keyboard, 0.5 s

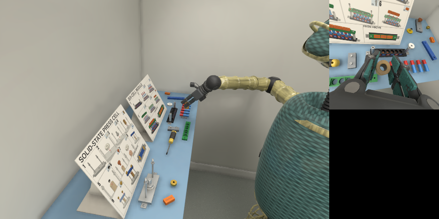R 161 587 1207, -59 74 34, 50 0 87, 33. Base. Camera 737, 2 47 88, 100 -3 0

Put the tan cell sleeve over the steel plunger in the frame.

> a26 f2 s143 q5 x6
